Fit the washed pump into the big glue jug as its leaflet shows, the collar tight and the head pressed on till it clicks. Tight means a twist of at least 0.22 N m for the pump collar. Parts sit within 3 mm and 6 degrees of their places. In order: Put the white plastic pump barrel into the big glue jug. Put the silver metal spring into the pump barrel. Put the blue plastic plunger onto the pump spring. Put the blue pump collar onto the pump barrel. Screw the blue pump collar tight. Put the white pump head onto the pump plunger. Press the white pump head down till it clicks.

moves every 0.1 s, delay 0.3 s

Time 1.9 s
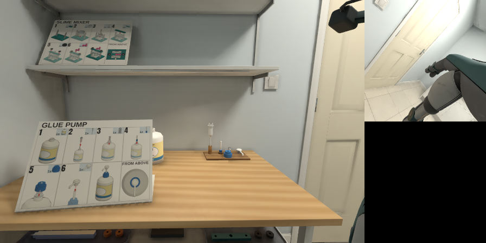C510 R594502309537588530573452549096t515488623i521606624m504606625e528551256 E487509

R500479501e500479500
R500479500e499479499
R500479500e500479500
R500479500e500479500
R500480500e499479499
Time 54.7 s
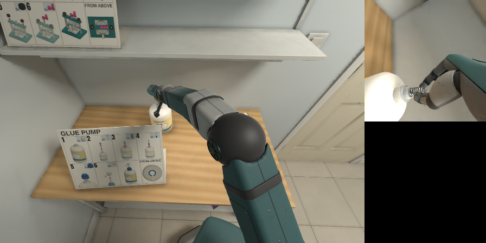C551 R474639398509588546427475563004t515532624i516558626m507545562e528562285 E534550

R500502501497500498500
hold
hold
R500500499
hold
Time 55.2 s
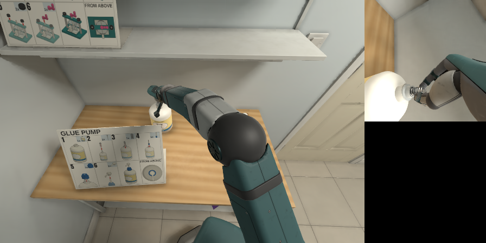C551 R474640397511589544426478564004t515532624i516558626m507545562e528563286 E534550

R500500500
hold
hold
hold
hold
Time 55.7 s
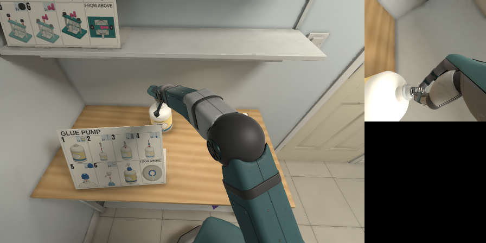C551 R474640397511589544426478564004t515532624i516558626m507545562e528563286 E534550

R499500502496500498500
R499501503493500497500
R498502504492500496500
R498503504491500496500
R498504504492500496500
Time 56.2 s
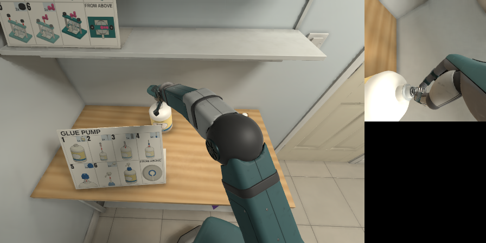C551 R474640398513591539426483565004t515532624i516558626m507545562e527565287 E534550

R499505503494500497500
R500505502
R500505500
R500502500500500500500
hold
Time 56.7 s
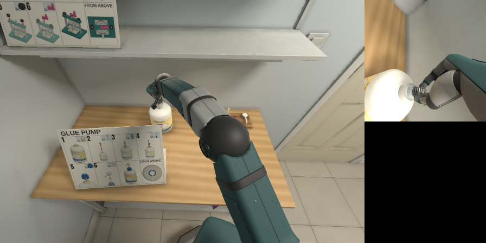C551 R473643399518594527425495566004t515532624i516558626m507545562e525571291 E534550

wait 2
Rt501507499i501493498
R500499499t500499500i500499500
R500498499t500498500i500502500
R499496499t500496500i499504500
R498490498t500490499i499513499m500500502
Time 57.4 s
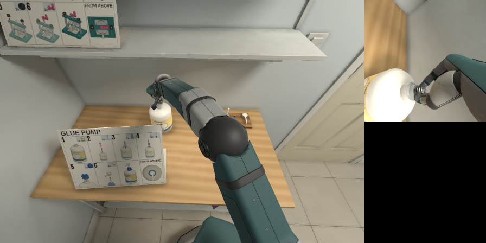C551 R473643399518594527425495566005t515532624i516558626m507545562e525572291 E534550

R500484496500501501500t500489500i499513499m500497504
R513483495499506504500t500495500i500509500m500500506
R529487497497513508500i500502500m500500506
R543497501497520513500m500500506
R551507503497523515500m500500505
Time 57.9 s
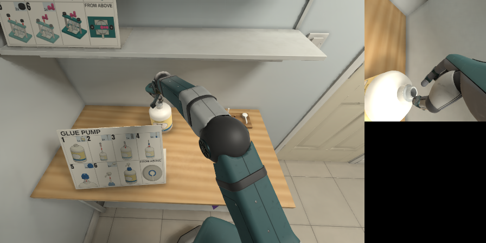C551 R475637398517595526428494569022t515521624i515572625m507543566e527568289 E534550

R555511504497524515500m500499503
R557512505498524515500m500500502
R557512505498523515500m500500502
R557513505499523514500
R557514505500522514500
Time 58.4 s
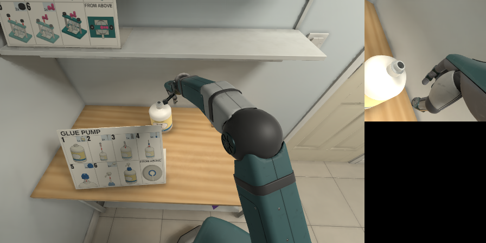C551 R497640398501598518460484590020t515522624i515572625m507543573e538559286 E534550

R557515504500522514500
R557515504500521514500
R556516505501521513500
R556519505501521514500
R555522505502521515500
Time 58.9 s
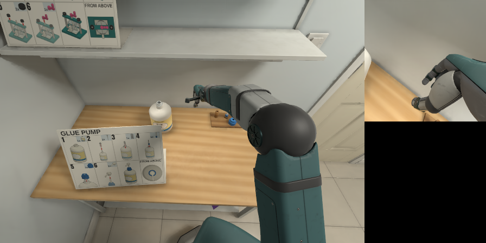C551 R526647401482596520506480598020t515522624i515572625m507543574e549558287 E534550

R554523506503521515500
R552525506503521516500
R551527506504521516500
R550529507505520516500
R546528506505519515500
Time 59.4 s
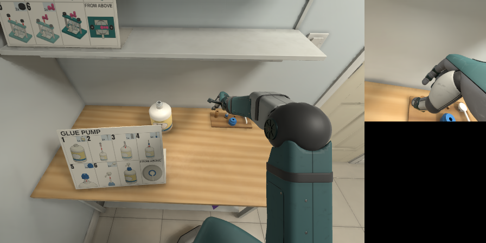C551 R556659405465587536552486584020t515522624i515572625m507543574e559563292 E534550

R540525506505517514500
R530518504504512511500
R520512502502508507500
R511506501501504503500
R505502500
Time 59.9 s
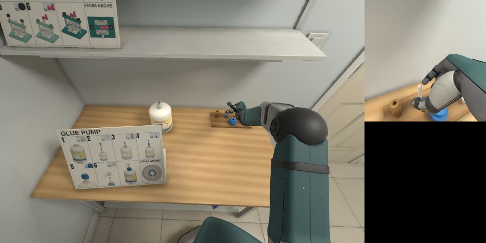C551 R576672409458573554577498564020t515522624i515572625m507543574e568574299 E534550

hold
hold
hold
R496507505500499500500t500505500i500495500
R492513510
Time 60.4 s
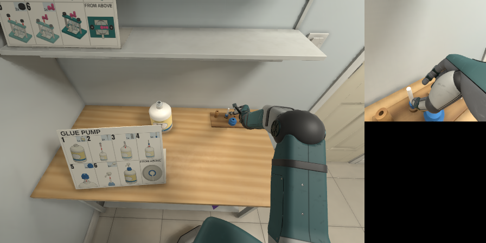C551 R580674409458571557580500560020t515522624i515572625m507543574e570576300 E534550

R491515512500498500500i500495500
R493512510t500504500i500495500
R495508506t500504500i500495500
R496505504t500504500i501495500
R498502502t500504500i501494500
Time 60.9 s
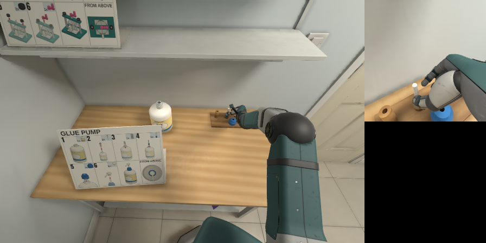C551 R577679414457571556579500561013t515527624i515566625m507543574e569582303 E534550

Rt500504500i501495500
R500500500500500500500t500504500i500495500
Rt500504500i501494500
Rt500504500
Rt500501499i500498499
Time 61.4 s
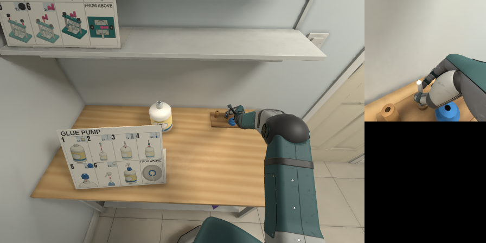C551 R576681415456571556579500562002t515534624i516558626m507543574e568584304 E534550

Rt500506498i500494497m500500499
Rt501511496i502490495m500500497
R500499500t501513496i502487495
R500492500i502488496m500500497
R499483499m500500497
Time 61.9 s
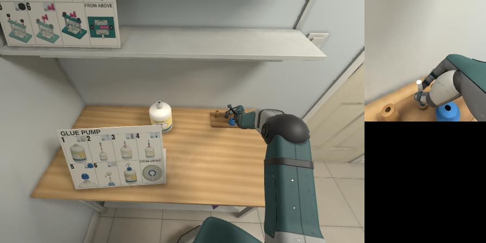C551 R576681415456571555579500562000t515535624i516555625m507543573e568584304 E534550

R495473498501499500500m500500497
R487468498501498499500m500500497
R472470496502496499500
R459475493503494500500m500500497
R452478492503493500500
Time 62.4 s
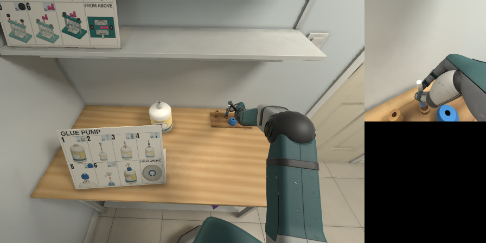C551 R573670414456570556578499563000t515535624i516555625m507544569e567576301 E534550

R450479492503492500500m500500497
R450479492503492500500
R450479492503492500500m500501497
R449479492503492500500
R449479492503492501500
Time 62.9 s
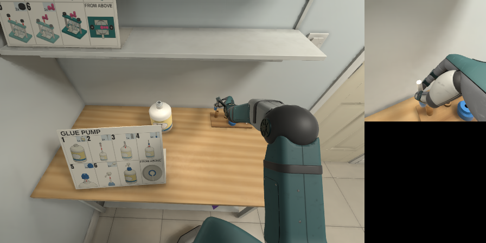C551 R546657410448567553568495573000t515535624i516555625m507544565e557566295 E534550

R449479492502492501500
R449478492502492501500
R450479492502492500500
R450479492502492500500
R449480491503492501500
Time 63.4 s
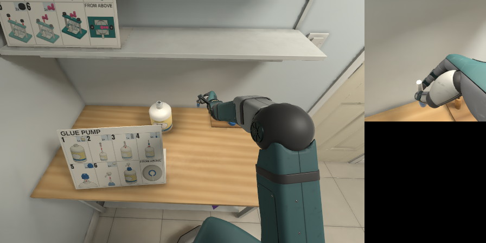C551 R520645405440564548557491582000t515535624i516555625m507545563e548560289 E534550

R449480491503492501500
R449481491503492501500
R449483492504492502500
R452487492505493502500
R457492492505493502500
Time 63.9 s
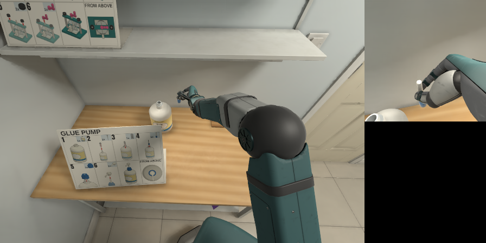C551 R496635401434562542545488588000t515535624i516555625m507545563e540557284 E534550

R468496494505495502500
R479499496504497502500t502513496i502489496
R489500497
hold
hold
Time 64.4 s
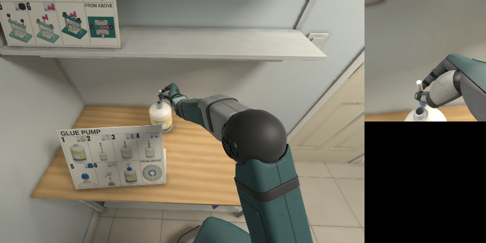C551 R475631398427556540536481591000t515535624i516555625m507545563e533559284 E534550

hold
R500503499500500501500
R501505498500500502500
R501505498
R501504498500500501500
R501503498
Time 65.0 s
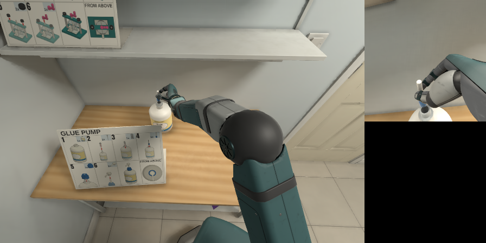C551 R475632397427555540536482591000t515535624i516555625m507545563e533559284 E534550

R502502497
R502501497
R501500497
R501500497
R501501498
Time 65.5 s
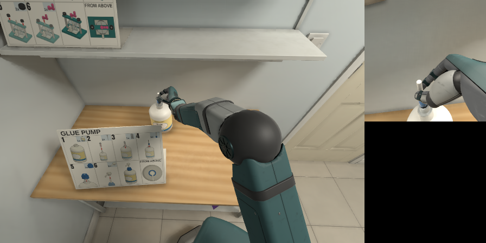C551 R476634396426554541537482591000t515535624i516555625m507545563e533559284 E534550

R500501500498500499500
R499502502496500498500
hold
hold
hold
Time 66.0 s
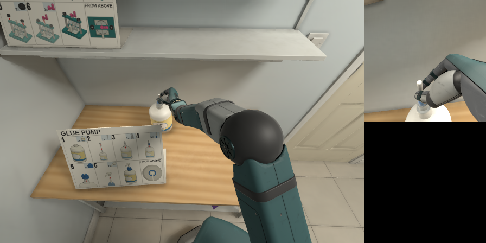C551 R476634395427555539537484592000t515535624i516555625m507545563e533559284 E534550

hold
R499499502496500498500
R498500505492500497500
R498500506490500496500
R498502506489500495500
